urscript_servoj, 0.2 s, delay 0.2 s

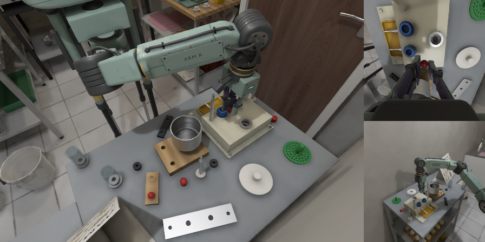R joints 21 115 -82 83 117 -102 -24, 700 225 149, -4 0 -100, 100 1 -4, 18. Torso joints 596. Base. Camera 990 -92 609, -56 27 -78, 50 86 -6
servoj([0.3668, 2.0141, -1.4236, 1.4480, 2.0417, -1.7735, -0.4185])
rq_move(217)
set_torso([0.596])
set_base([0.000, 0.000, 0.0000])

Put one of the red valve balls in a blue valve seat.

servoj([0.2412, 1.9655, -1.4146, 1.5787, 1.9693, -1.7103, 0.0176])
rq_move(254)
